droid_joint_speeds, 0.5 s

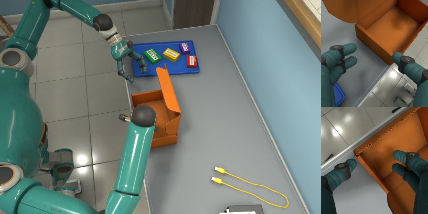R joints 111 62 -50 102 103 -92 6, 522 -88 117, 3 34 -94, 48 82 31, 56, tips 0 -37 146, 12 36 146, -12 36 147. L joints 117 98 -76 121 -70 41 -91, 541 172 127, 42 -60 -68, -76 -64 9, 55, tips 0 37 145, 12 -36 147, -12 -36 146. Torso joints 313. Base. Camera 466 -567 991, 13 54 -83, 98 -21 1

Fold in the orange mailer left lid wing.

[0.23, -0.26, -0.22, 0.03, -0.35, -0.13, -0.28, 0.56, 0.000, 0.000, 0.000, 0.000, 0.000, 0.000, 0.000, 0.000, 0.000, -0.25, -0.24, 0.10, -0.83, 1.14, 0.41, -1.73, 0.56, 0.000, 0.000, 0.000, 0.000, 0.000, 0.000, 0.000, 0.000, 0.000, 0.001, 0.000, 0.000, 0.000]
